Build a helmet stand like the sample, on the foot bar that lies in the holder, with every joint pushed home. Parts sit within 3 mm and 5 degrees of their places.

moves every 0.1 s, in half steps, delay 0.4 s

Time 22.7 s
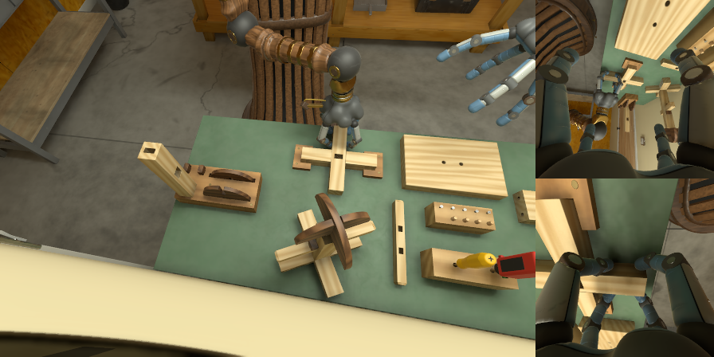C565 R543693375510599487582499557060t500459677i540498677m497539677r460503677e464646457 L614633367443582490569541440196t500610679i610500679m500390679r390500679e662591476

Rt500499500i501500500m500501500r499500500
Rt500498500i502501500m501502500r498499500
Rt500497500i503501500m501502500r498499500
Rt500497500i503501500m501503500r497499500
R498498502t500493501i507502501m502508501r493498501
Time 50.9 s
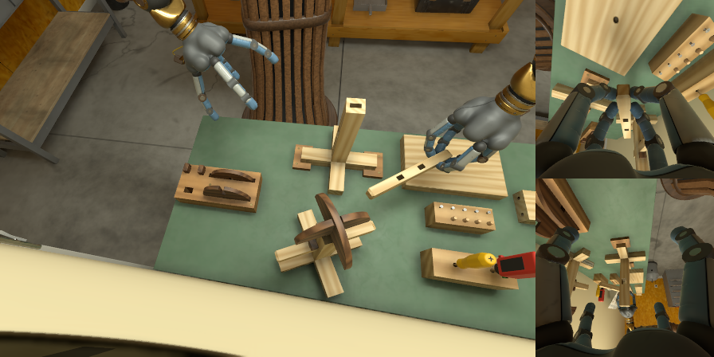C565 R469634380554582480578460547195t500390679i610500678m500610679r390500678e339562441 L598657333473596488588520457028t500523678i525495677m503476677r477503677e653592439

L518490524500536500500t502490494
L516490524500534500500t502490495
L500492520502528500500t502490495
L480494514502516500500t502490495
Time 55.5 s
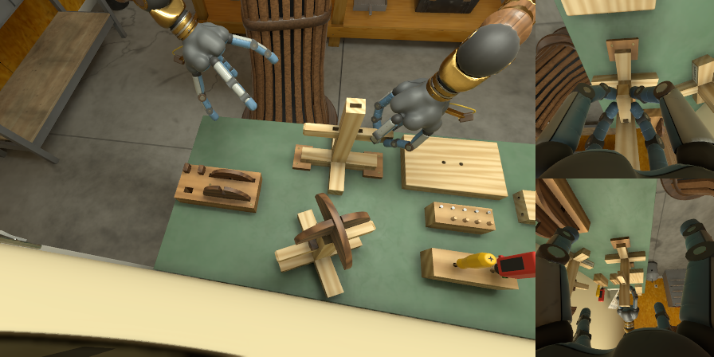C565 R469634380554582480579460547195t500390679i627500671m500610679r370500669e339562441 L563654350470595505549521416028t500523678i525495677m503476677r477503677e648590428

R494500494t500505500m500495500 Lt501495497i493504497m496506497r506496497
R484500482t500511500m500489500 Lt500500501i499500500m500501500r501500500
R472500466500498500500t500511500m500488500 Lt500501500i501500500m500499500r499500500
R461500453500496502500t500509500m500489500 Lt500502500i502501500m499498500r498499500
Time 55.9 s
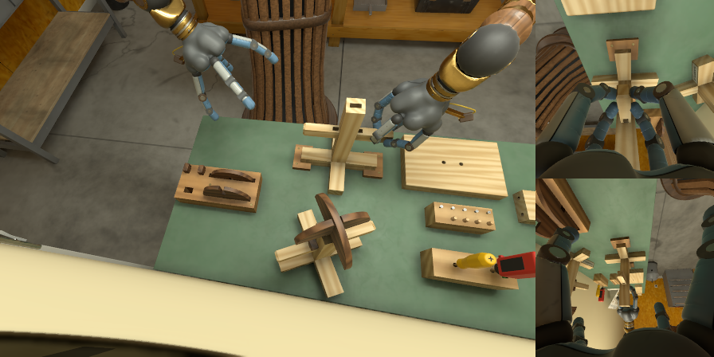C565 R469634380554582480579460547195t500390679i645500658m500610679r355500658e339562441 L563654350470595505549521416028t500523678i525495677m503476677r477503677e648590428

R453502443t500506500m500489500 Lt500502500i502501500m499498500r497499500
R449504439500498502500t500505500m500489500 Lt500503500i503501500m499497500r497499500
R447502437500496502500t500505500m500489500 L508490500t500511501i510504501m497490501r489498501
R447500437t500507500m500489500e504488486 L522478500t500517500i517505501m497484501r484497501
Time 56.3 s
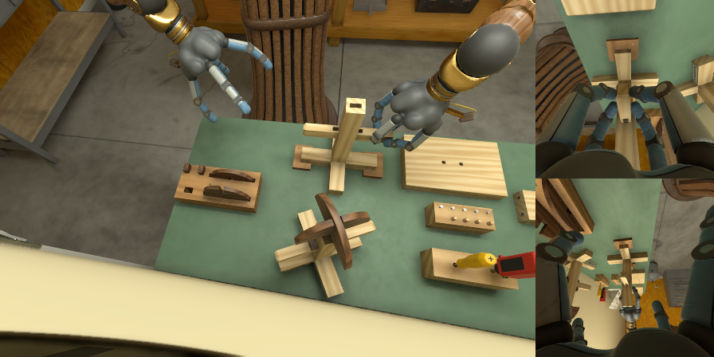C565 R466634376554582480578460548180t500400679i646500657m500600679r354500657e339560442 L563654350470595505549521416030t500525678i526494678m505475677r476504677e648590429

R445504439498494504500t500508500m500489500e506490482 L540464497t500519500i520504501m497480501r480498501
R445508447496486508500t500508500m500489500e508492478 L556450499500498502500t500518500i520502501m498480501r480498501
R451510459494480510500t500508500m500489500e510496476 L570450507502492506500t500517501i519501501m499480501r480499501
R460512473494476512500t500508500m500488500e510498476 L580462523504486510500t500518500i519501500m499480500r480499500
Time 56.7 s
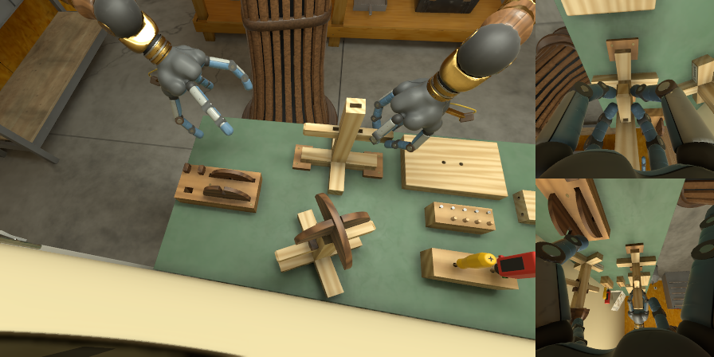C565 R455635362553583482577461550159t500408679i646500657m500587679r354500657e338555440 L563653350469595505549521416039t500529678i530495678m503471677r472503677e649590429

R464514483494476512500t500508500m500488500e510494476 L587474535502480514500t500518500i519501500m500480500r480500500
R470514488494476512500t500508500m500488500 L587478543502478518500t500518500i519501500m500481500r480500500
R472514494494474514500t500508500m500488500 L585480545502478518500t500518500i519500500m500481500r481500500e517522592
R472514496494474514500t500509500m500488500 L585478543502476518500t500518500i519500500m500481500r481500500e511520588
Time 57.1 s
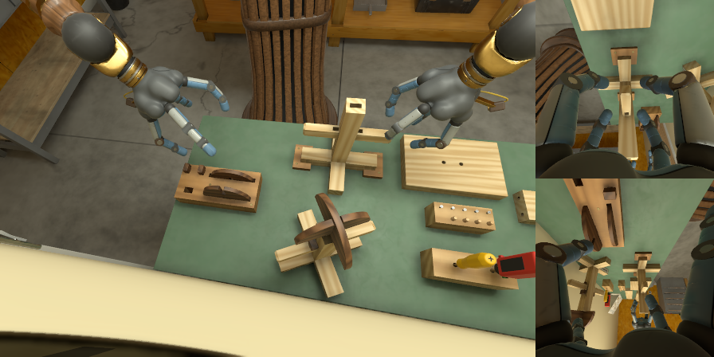C565 R443636350551585486573465558137t500417679i646500657m500574679r354500657e339553437 L575644349468595505551522417085t500553679i553499679m500448679r449500679e654585434

R472518494494476512500t500511500m500487500 L583478541502476518500t500518500i519500500m500481500r481500500e507516584
R472520494494476512500t500512500m500487500 L579480541502478518500t500516500i519500500m500481500r481500500e503514578
R470522496492474512500t500512500m500487500 L565482535500482514500t500518500i519500500m500482500r482500500e501512562
R468524498492474512500t500513499m500487499 L548486527500486510500t500516500i517500499m500483499r483500500
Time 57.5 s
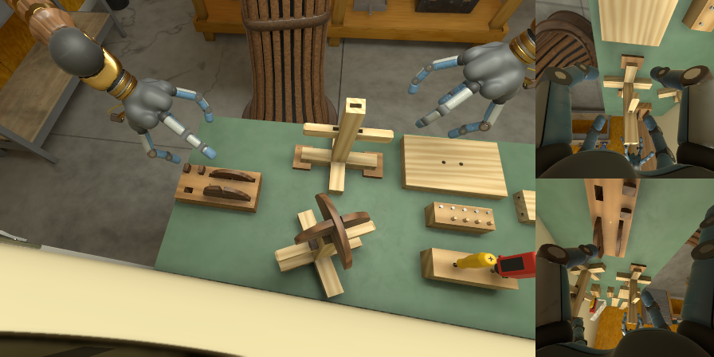C565 R435640347546589492563474573113t500427679i646500657m500560679r354500657e341552433 L593638357456590500561530426131t500575679i575500679m500425679r425500679e660588455

R466532500492476512500t500513499m500487499 L528492518500492506500t500510500
R462538503490476510500t500513500m500493500 Lt500507500
R462542505490474510500t500512500m500495500 L500498502
R460546505490474510500t500512500m500496500e500508502 L498498502502500500500t500502500
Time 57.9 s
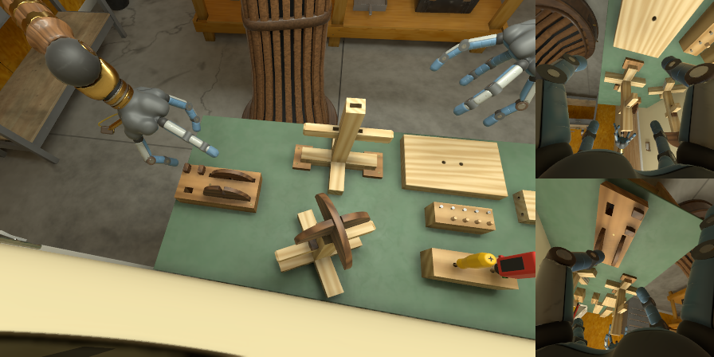C565 R429645346539592496549483585084t500441679i646500657m500545679r354500657e342551430 L610634365446583492568538438176t500597679i599500680m500401680r402500679e661592473

R462548507490476508500t500512500e502510500
R466548506490480508500t500507497i498500501m500488495r501500502
R476544506494486506500t500501500i499500500m500499500r500500501
R488536502t500502500i500500499m500499500
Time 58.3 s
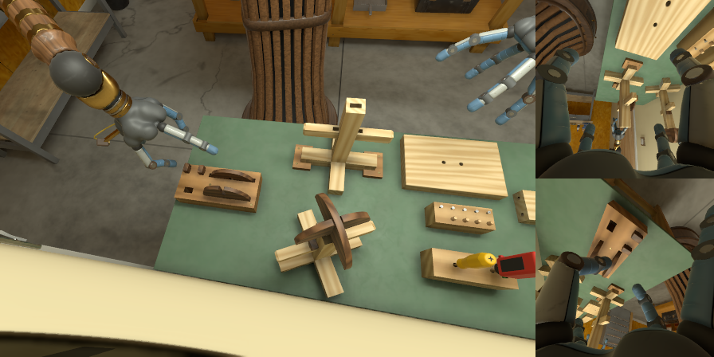C565 R421653346532595496532493594058t500457679i646500657m500534679r354500657e342553431 L613633367444582490569540440196t500610679i610500679m500390678r391500679e661593477

R498524502t500511496i497500502m500489495r504500503
R500510502498500502500t500500501i502500499m500503501r501500500
Rt500501500i501500500m500498500r499500499
Rt500496503i502500498m500509504r497500497
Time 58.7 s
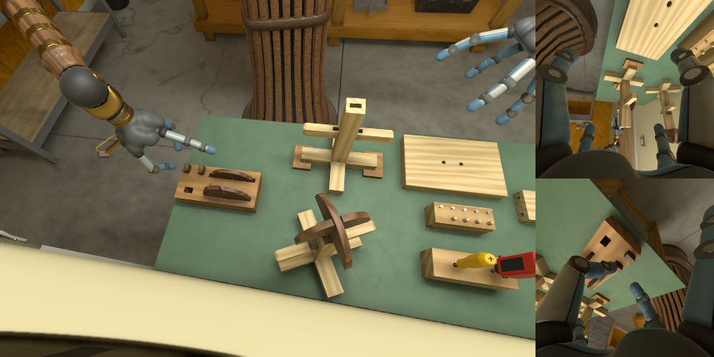C565 R414664347528596495517500598039t500467677i644500659m500526676r354500657e342557432 L613633367443582490569541440196t500610679i610500678m500390678r391500679e661592477

Rt500499501r497500497
R500510502r495500496
R504528502500502500500r495500496
R506542500i501500500r492500493
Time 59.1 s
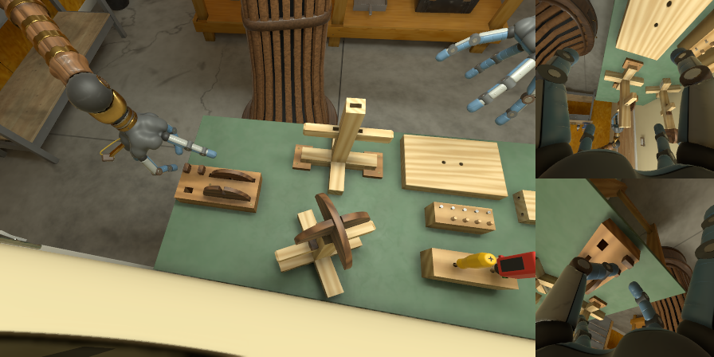C565 R414667347527596495517501599036t500470678i646500658m500526677r360500662e343559432 L613633367443582490569541440196t500610679i610500678m500390678r391500679e661592477

R506548502r496500496e514528486
R502546502e512524488
R500540502e512524490
R500528502
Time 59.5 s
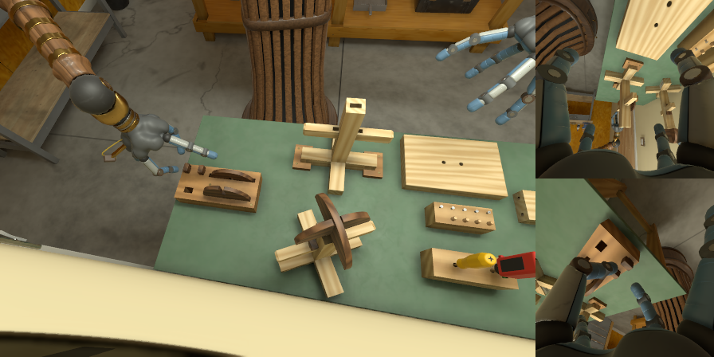C565 R414670347527596495517500598042t500469679i646500657m500530679r358500661e343561431 L613633367443582490569541440196t500610679i610500678m500390678r391500679e661592477

hold
hold
hold
hold
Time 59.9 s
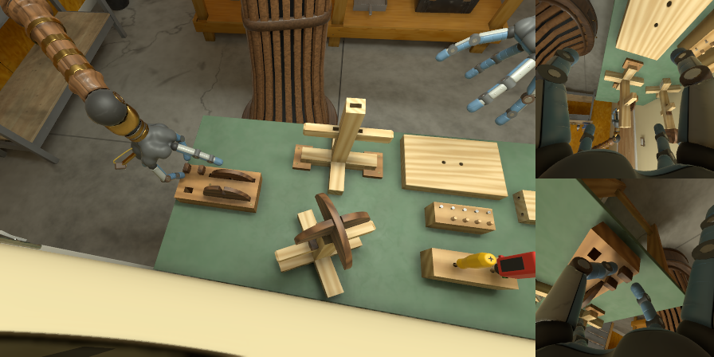C565 R415680346527596495517500598042t500469679i646500657m500531679r354500658e345566429 L613633367443582490569541440196t500610679i610500678m500390678r391500679e661592477

Rt500503500m500497500
Rt500505500m500495500
Rt500505500
Rt500505500m500495500
Rt500505500m500495500
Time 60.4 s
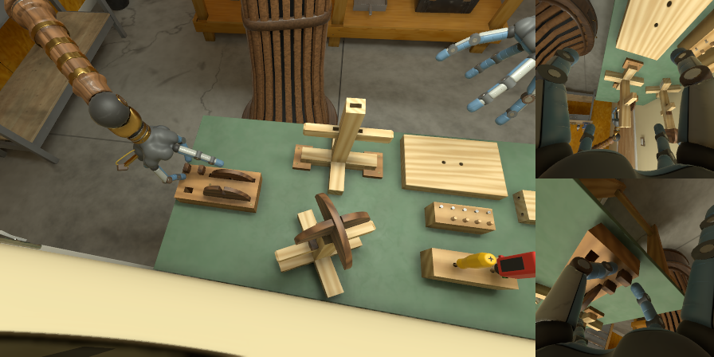C565 R415681346527596495518501598042t500469679i646500657m500531679r354500657e346567429 L613633367443582490569541440196t500610679i610500678m500390678r391500679e661592477

Rt500501499m500498499
Rt500504498i497500502m500493497r504500504
Rt500501499i499500500m500498499r500500501
Rt500504499i498500501m500495498r503500503
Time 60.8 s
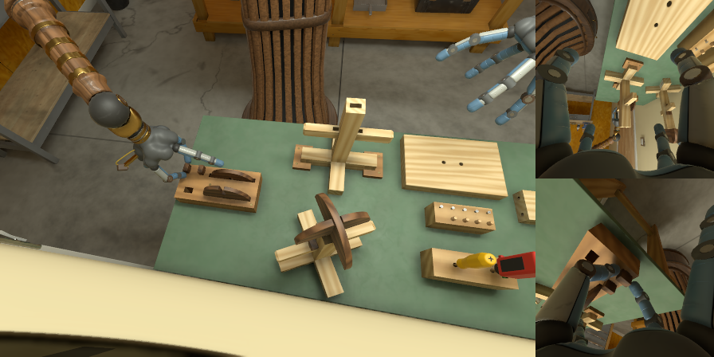C565 R415681346527596495518501598030t500475679i646500657m500525679r354500657e346567429 L613633367443582490569541440196t500610679i610500678m500390678r391500679e661592477

Rt500504499i493500505m500495498r504500504
R500496502i494500505r506500505
R500480502i494500505r506500505
R498462502i494500504r505500504
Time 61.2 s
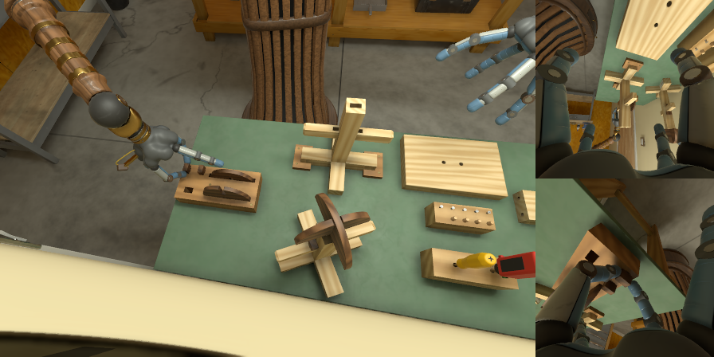C565 R415681346527596495518501598026t500477678i644500659m500522678r355500659e346567429 L613633367443582490569541440196t500610679i610500678m500390678r391500679e661592477

R498446502i493500505r505500503
R500440502i494500505r503500502
R500446502i495500503r503500502e494470498
R500456502i494500504r506500504e496472496
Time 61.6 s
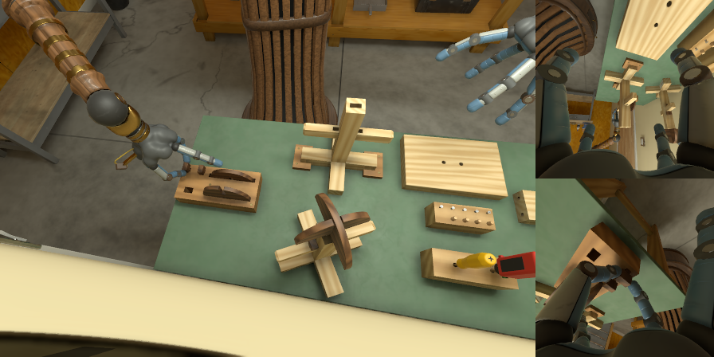C565 R415679346527596495518501598024t500478678i638500664m500522678r361500664e345566430 L613633367443582490569541440196t500610679i610500678m500390678r391500679e661592477

R500474502e498486498
Re502494494
hold
Ri499500501r502500501
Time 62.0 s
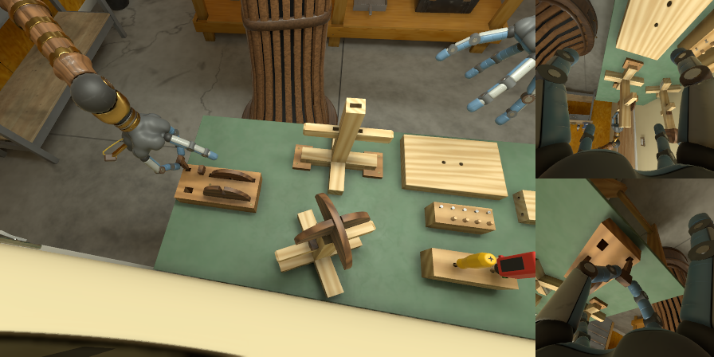C565 R415667347527596494518501598024t500478678i630500669m500522678r366500667e343559431 L613633367443582490569541440196t500610679i610500678m500390678r391500679e661592477

R502498502
R516486502500508500500
R534472504500518500500
R552460503500526500500 L500498502
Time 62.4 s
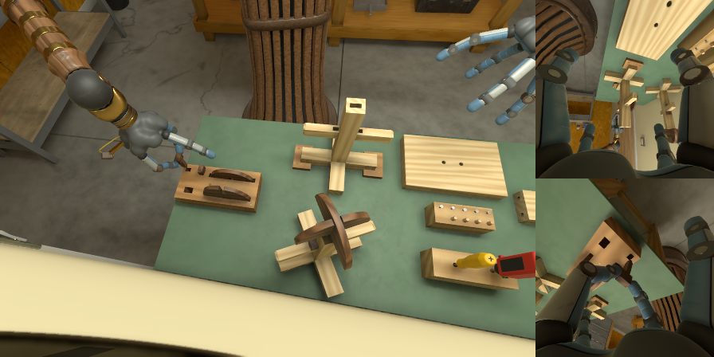C565 R415665346527596495518501598024t500478678i627500671m500522678r371500671e343557431 L613633367443582490569541440196t500610679i610500678m500390678r391500679e661592477

R564450503500532500500
R570444501500536500500
R572444501500536498500e516478466
R574444503500536498500e517482464
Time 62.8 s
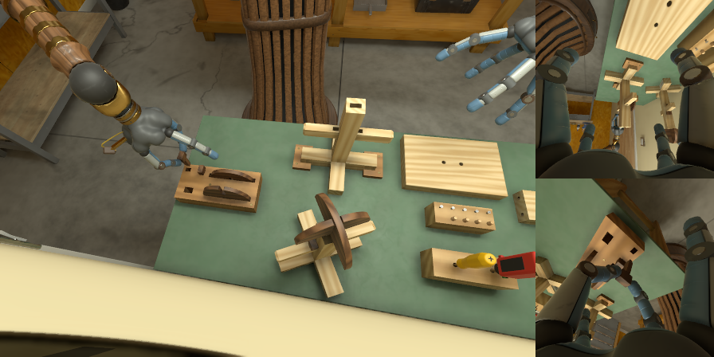C565 R420661347526596492527500596024t500478678i627500672m500522678r373500671e343556430 L613633367443582490569541440196t500610679i610500678m500390678r391500679e661592477

R574442503500536498500e523490460
R572444503500536500500e525488456
R572446501498536500500e531488450
R574446501498536498500e537490445
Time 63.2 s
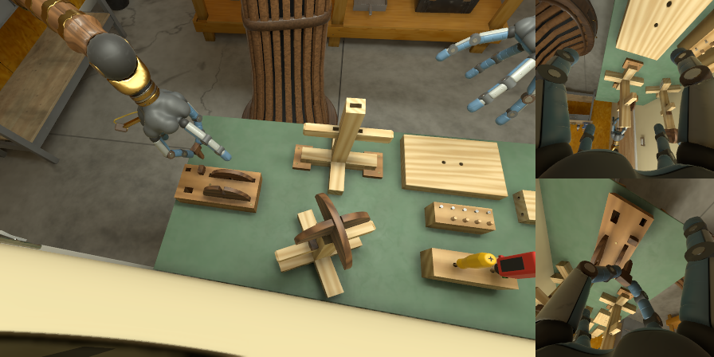C565 R435649346523596485552500586024t500478678i626500672m500522678r373500671e345551425 L613633367443582490569541440196t500610679i610500678m500390678r391500679e661592477

R576446503500536498500
R576446501500536500500
R578446501500536500500
R580446501500538500500
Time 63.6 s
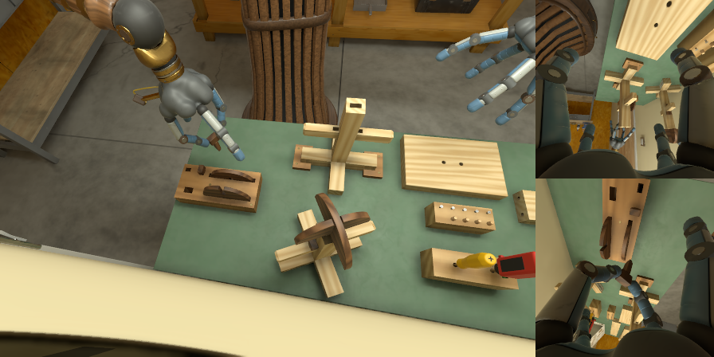C565 R451637346519596479573501568024t500478678i626500672m500522678r373500671e350548416 L613633367443582490569541440196t500610679i610500678m500390678r391500679e661592477

R580448501500538500500
R582448501500536500500e583482429
R582448501500536500500e591478431
R584450501498536500500e595474435 Le500500496
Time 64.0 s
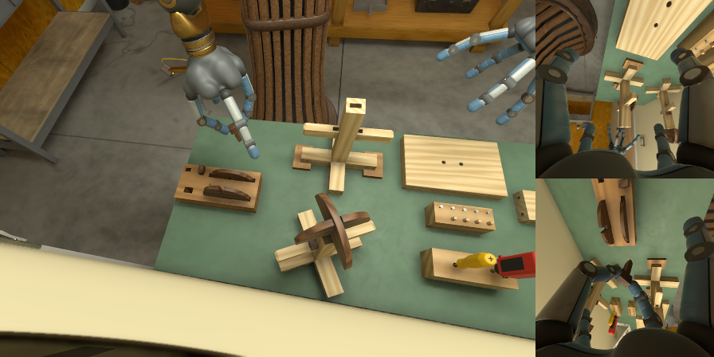C565 R468625346512596474589501545024t500478678i626500672m500522678r373500671e361546402 L613633367443582490569541440196t500610679i610500678m500390678r391500679e662592477

R586452501498536500500e601478439
R586448499500536500500e607476444 Le502498494
R588450499500536500500e611474450
R590452499498536500500e617478456
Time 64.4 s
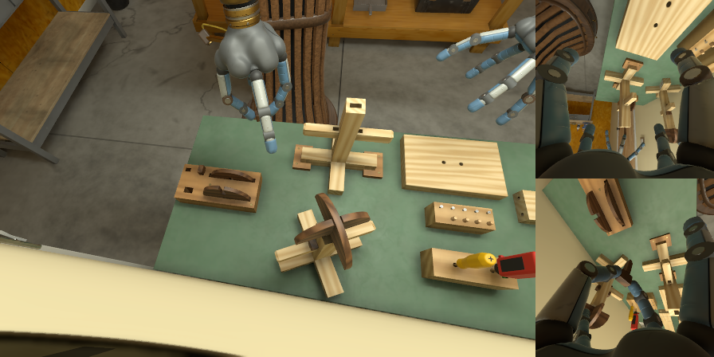C565 R486614345504596472598501518024t500478678i626500672m500522678r373500671e378541387 L613633367443582490569541440196t500610679i610500678m500390678r391500679e661592477

R592452499498536500500e617476464 Le498506494
R592452499498536500500e618472472
R590454499498536500500e618474480
R584458501498536500500e610468488
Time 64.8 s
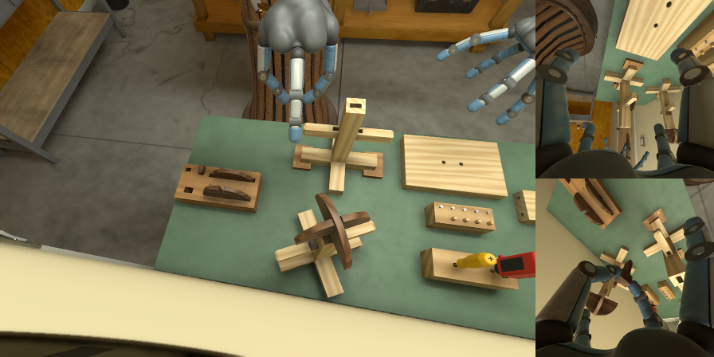C565 R506604344496596472599501489024t500478678i626500672m500522678r373500671e401536374 L613633367443582490569541440196t500610679i610500678m500390678r391500679e662592477

R576468503500536500500e604454497
R564482503498534498500e592464501
R552494503498534498500e578488503
R540506505498536500500e570496505
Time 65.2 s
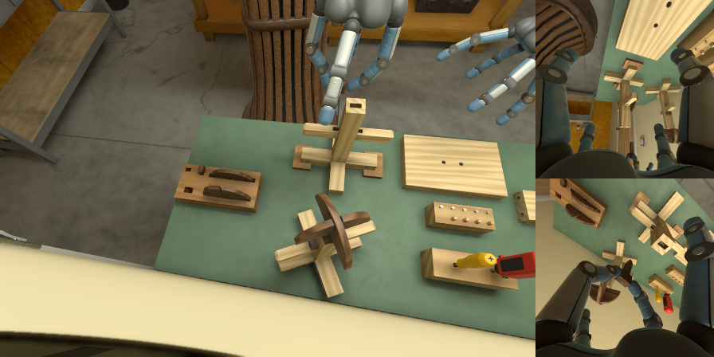C565 R526594343488596474592501462024t500478678i626500672m500522678r373500671e427530368 L614633367443582490569541441196t500610679i610500678m500390678r391500679e661593477

R534512508500536500500e564484507
R528520510500536498500e556488507
R524524510498536498500
R520530512498536500500
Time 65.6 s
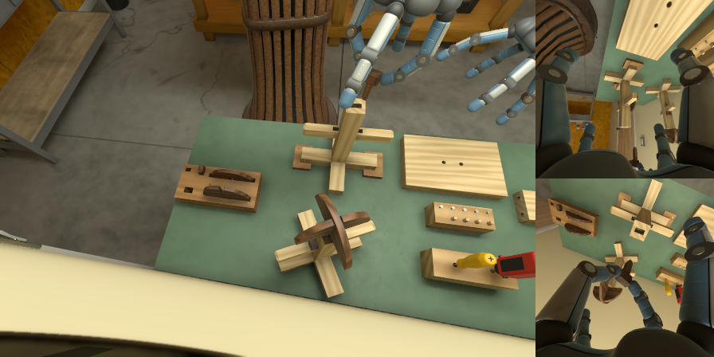C565 R540591344481596478578501438024t500478678i626500672m500522678r373500671e447523368 L613633367443582490569541440196t500610679i610500678m500390678r391500679e661593477

R516532512500536500500
R514536512500534500500
R512538512500534500500
R510540514500536500500e534532504
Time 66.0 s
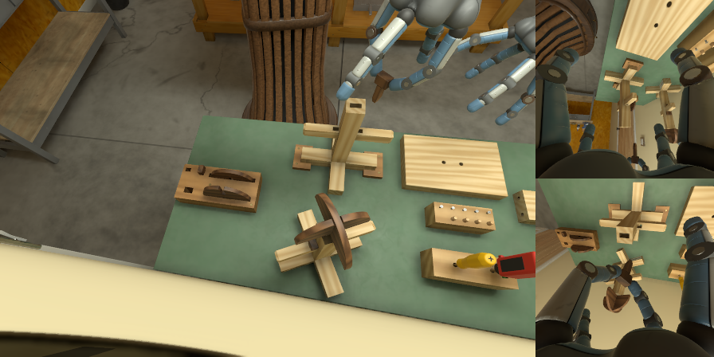C565 R546596345475595483558501418024t500478678i626500672m500522678r373500671e458521369 L613633367443582490569541440196t500610679i610500678m500390678r391500679e661593477

R508540512498536498500t500504498m500496499r501500500e526526504
R508542512498536498500e526530504
R508542512500536500500e526534506
R508540512500536500500
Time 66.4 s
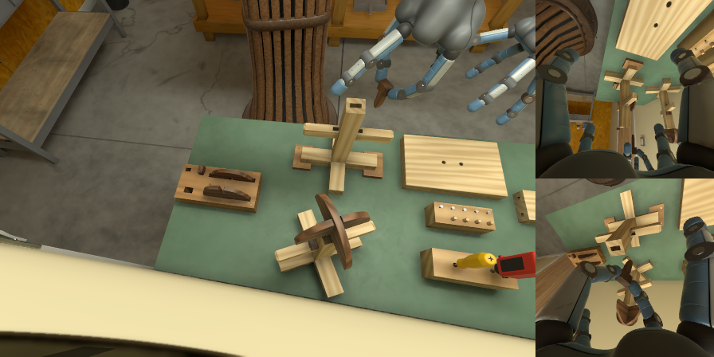C565 R550604348471595491533502406024t500478678i626500672m500522678r373500671e466528370 L613633367443582490569541440196t500610679i610500678m500390678r391500679e661593477

R506546512500536500500
R496558512500530498500
R486572512500524498500m500494497e498546500
R478564510500514500500e494536500
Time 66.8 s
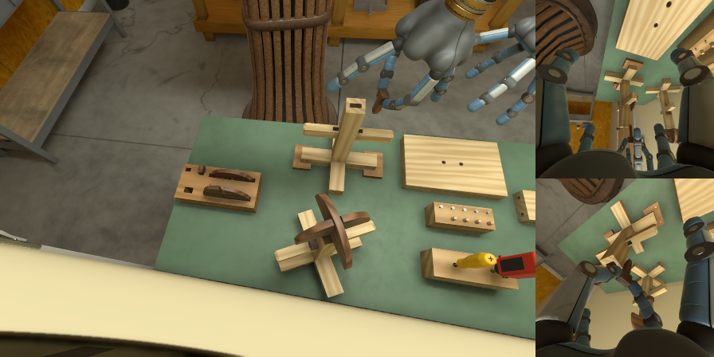C565 R552614350469595499506501400024t500479678i626500672m500523679r374500672e471534370 L613633367443582490569541440196t500610679i610500678m500390678r391500679e661593477

R480546506e496526500
R486526506
hold
hold
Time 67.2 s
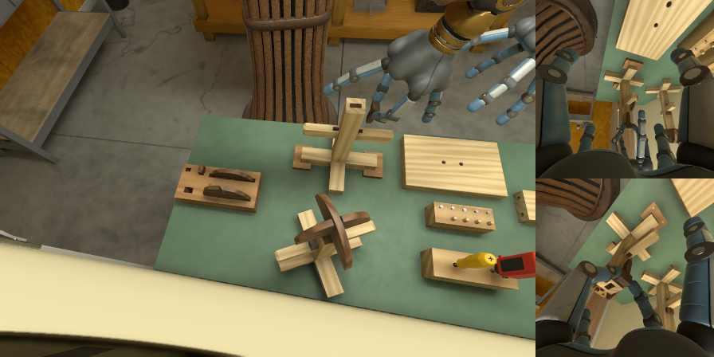C565 R551628352470595506484501401024t500479678i626500672m500523679r374500671e471543371 L613633367443582490569541440196t500610679i610500678m500390678r391500679e661593477

hold
hold
hold
hold
R496498502
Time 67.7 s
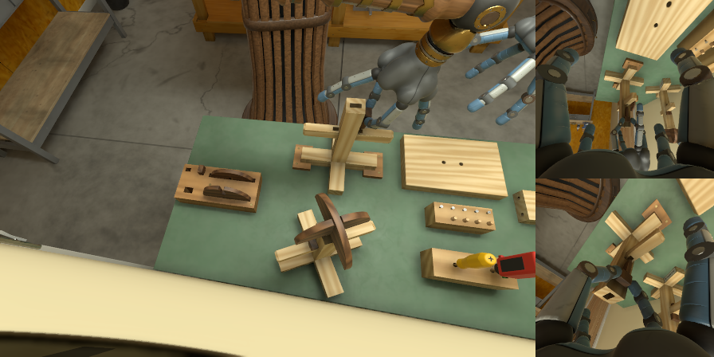C565 R549633353470595506483501401024t500479678i626500672m500522679r374500671e469546370 L614633367443582490569541440196t500610679i610500678m500390678r391500679e661593477

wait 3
R496504502
R494510502500498500500
R494510502
R496506502
R498506502
R498508502
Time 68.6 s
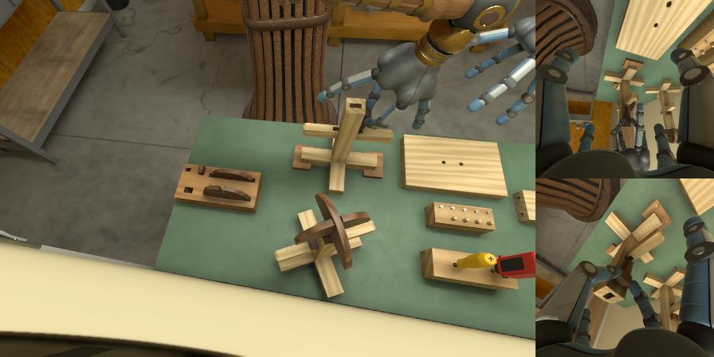C565 R549633353470595506484501401024t500479678i626500672m500522679r374500671e469546370 L613633367443582490569541440196t500610679i610500678m500390678r391500679e661593477

R498512502
R498512502
R498508504
hold
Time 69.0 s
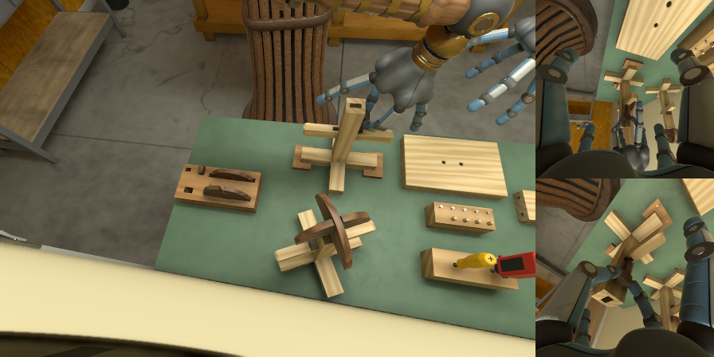C565 R549635353470595506484501401024t500479678i626500672m500522679r374500671e469548370 L613633367443582490569541440196t500610679i610500678m500390678r391500679e661593477

hold
hold
R496512502
R496526502
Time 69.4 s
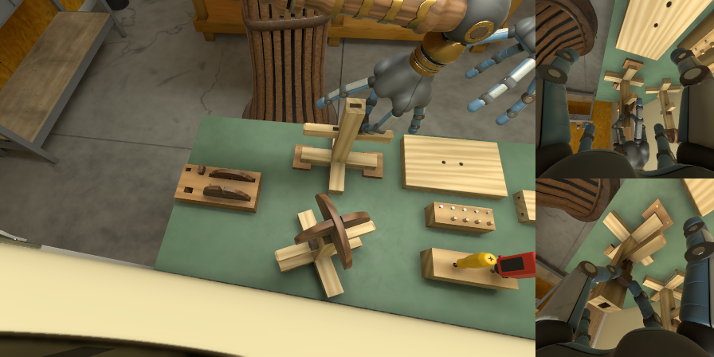C565 R549638352470595506484501401024t500479678i626500672m500522679r374500671e469549370 L613633367443582490569541440196t500610679i610500678m500390678r391500679e661593477

R498534502
R498532502e514516506
R498526502e512512506
R498516502e510508504
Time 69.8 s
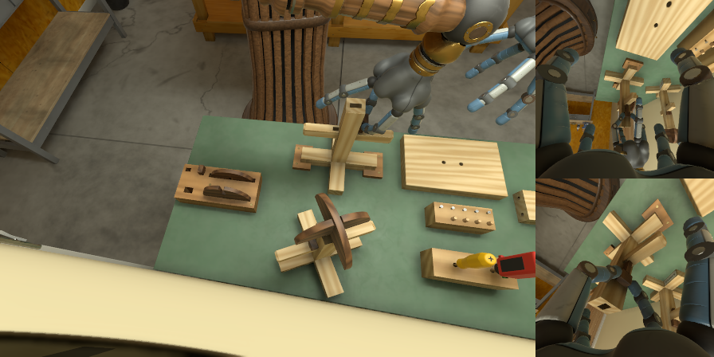C565 R549639353470595506484501401024t500479678i626500672m500522679r374500671e469550371 L613633367443582490569541440196t500610679i610500678m500390678r391500679e661593477

R496508504
hold
hold
R498498502
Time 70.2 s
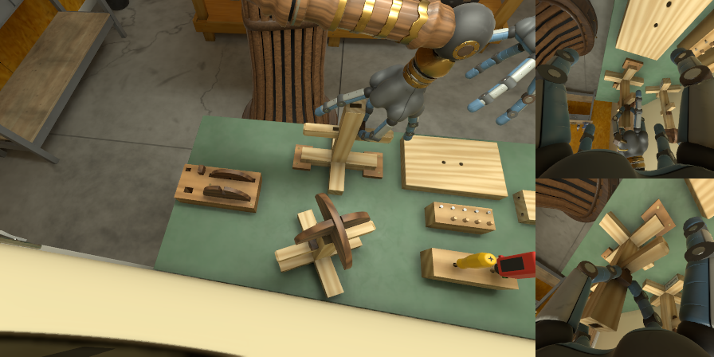C565 R549646352470595506484501401024t500479678i626500672m500522679r374500671e471554371 L613633367443582490569541440196t500610679i610500678m500390678r391500679e661592477

Rt500502499m500496498
Rt500501500m500499500
R498498502t500499500m500501500
Rt500499500
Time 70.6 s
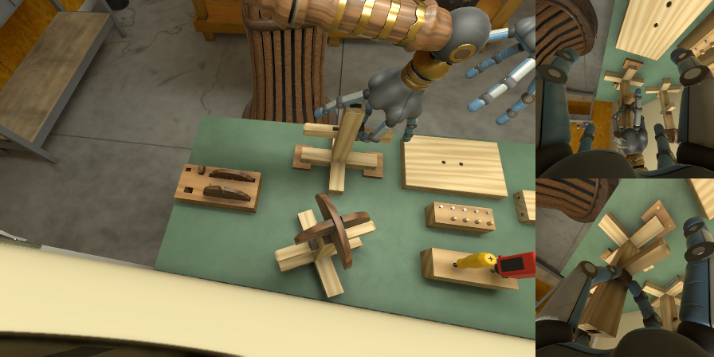C565 R548647353470595506484501401024t500479678i626500672m500522678r374500671e470554371 L613633367443582490569541440196t500610679i610500678m500390678r391500679e661592477

Rt500498500m500502500
Rt500498500m500503500
Rt500494500i504500498m500506500r496500498
Rt500492500i511500493m500508500r489500493
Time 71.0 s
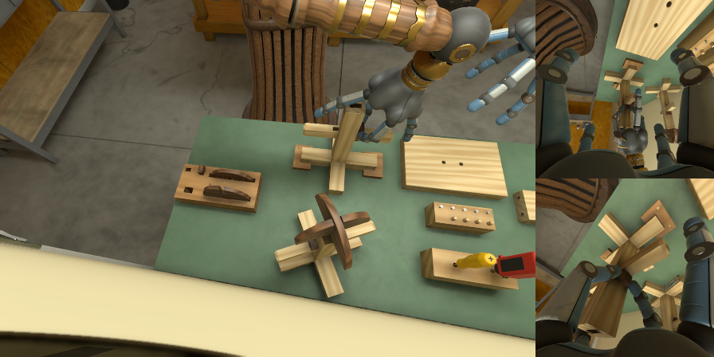C565 R549647353470595506484501401025t500478679i626500672m500523679r374500671e471554371 L613633367443582490569541440196t500610679i610500678m500390678r391500679e661593477

Rt500493500i514500490r485500490
Ri511500491r487500491
Ri509500492r490500493
Ri506500495m500501500r494500495
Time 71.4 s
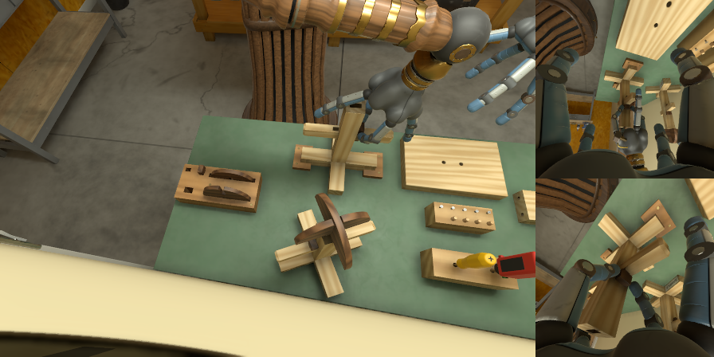C565 R549647353470595506484501401034t500473679i629500671m500527679r372500671e471554371 L613633367443582490569541440196t500610679i610500678m500390678r391500679e661593477

Ri505500496
Rr498500498
hold
Rr497500497
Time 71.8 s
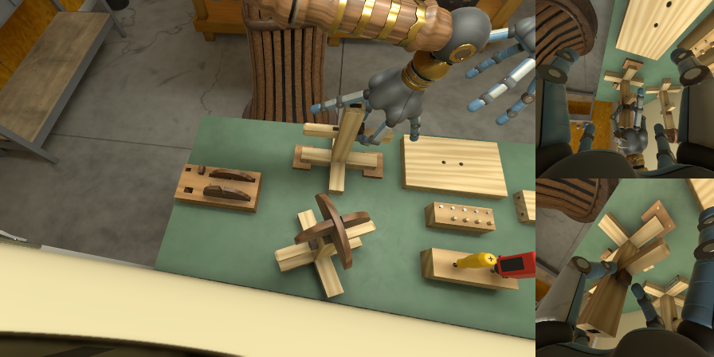C565 R549647353470595506484501401045t500468679i642500661m500532679r356500659e471554371 L613633367443582490569541440196t500610679i610500678m500390678r391500679e661593477

R498494502
R504474502
R512450500
R518422498
R516404500e518450502
R502402504502490498500e504448496
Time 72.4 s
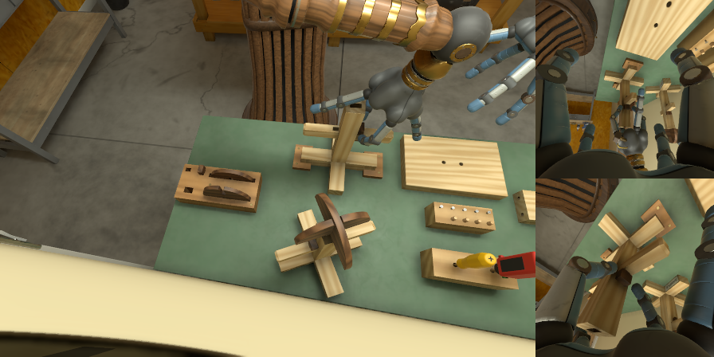C565 R549646353470595506484501401045t500468679i646500658m500532679r357500660e471554371 L613633367443582490569541440196t500610679i610500678m500390678r391500679e661593477

R484414506504480496500e480454492
R462442511506472494500e456468487
R448462511508466494500
R440480513508464494500
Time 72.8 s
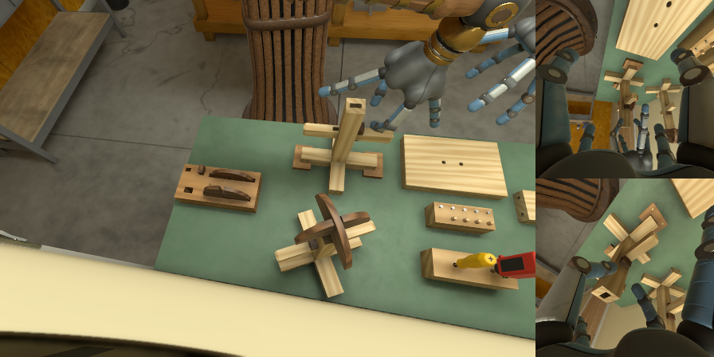C565 R553629352470595506485501401045t500468679i646500658m500532679r357500660e472546371 L614633367443582490569541440196t500610679i610500678m500390678r391500679e661592477

R442480513508466492500
R444482515510466492500
R444484513510464494500
R442486511508464494500e436492499
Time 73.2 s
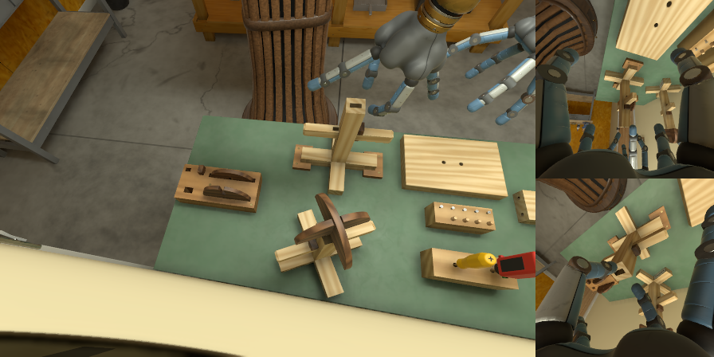C565 R544617354474596503509506401045t500468679i646500658m500533679r357500660e462538368 L613633367443582490569541440196t500610679i610500678m500390678r391500679e661593477

R442488511506464494500 Le500500496
R440490509506464494500
R440490507506466494500
R438498505506466494500
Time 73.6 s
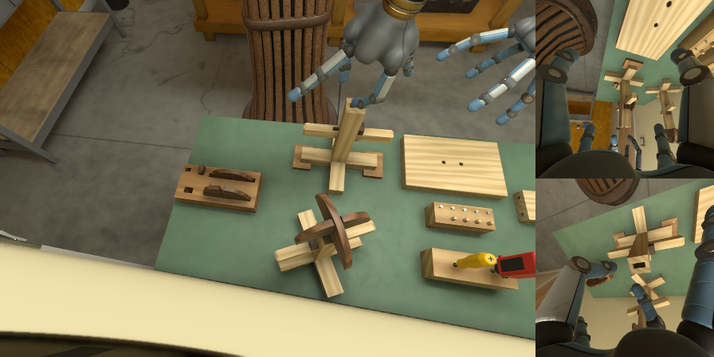C565 R533614356479598502536510407045t500468679i646500658m500533679r357500660e445537367 L613633367443582490569541440196t500610679i610500678m500390678r391500679e661593477

R440498503504464494500
R438502501504464494500
R438504499502464494500
R438506499502464494500
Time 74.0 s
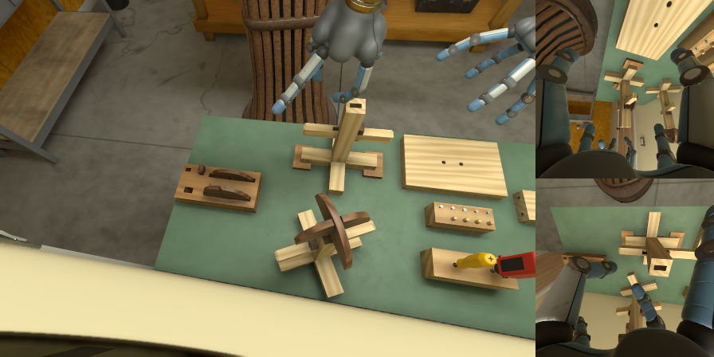C565 R520612357484599501560510421045t500468679i646500658m500533679r357500660e430535367 L613633367443582490569541440196t500610679i610500678m500390678r391500679e661593477

R442506499502468496500e438506517
R462504499500480498500e462500513
R486500502e490500502
Re504500498 Le500496494
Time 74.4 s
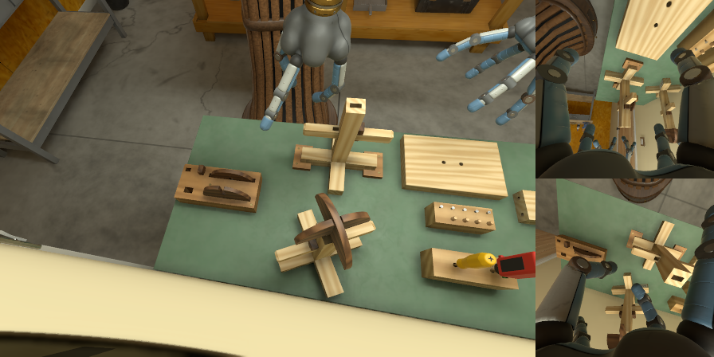C565 R507613357489599499581508441045t500468679i646500658m500533679r357500660e413537371 L613633367443582490569541440196t500610679i610500678m500390678r391500679e661593477

hold
R494502502500498500500
R470502498500484496500
R446506497502470494500
